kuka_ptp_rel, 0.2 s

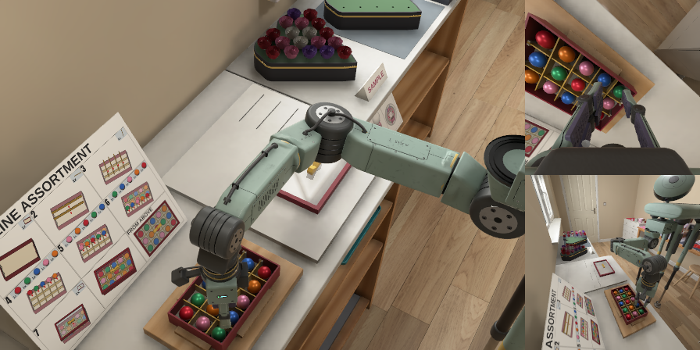R joints -2 94 -79 90 95 -101 -123, 600 401 98, 0 0 -100, -58 81 0, 32. Torso joints 603. Base. Camera 221 900 1183, 34 -57 -75, -86 -51 0

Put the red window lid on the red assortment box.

PTP_REL {A1 0.12, A2 0.19, A3 0.29, A4 -0.03, A5 0.18, A6 -0.28, A7 -0.10}
